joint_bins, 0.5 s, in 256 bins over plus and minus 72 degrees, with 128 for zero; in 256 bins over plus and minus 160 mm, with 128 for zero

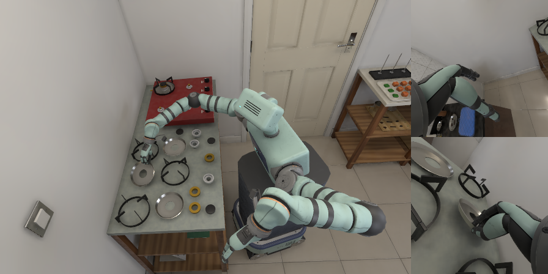R joints 85 65 -72 72 -80 49 137, 678 -250 66, 8 9 -99, 70 70 12, 0, tips 13 34 103, 20 45 105, 5 44 104. L joints 62 134 -19 106 144 -94 59, 399 427 385, 0 0 -100, -97 -26 0, 81, tips 13 10 103, 18 -89 104, 3 -90 105. Torso joints 156. Base. Camera 489 643 1118, -12 -67 -73, -96 27 -9

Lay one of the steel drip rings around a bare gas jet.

146 115 126 108 125 143 126 0 128 127 129 128 127 128 128 128 128 128 128 128 128 128 128 128 255 128 128 128 128 128 128 128 128 128 128 128 128 128
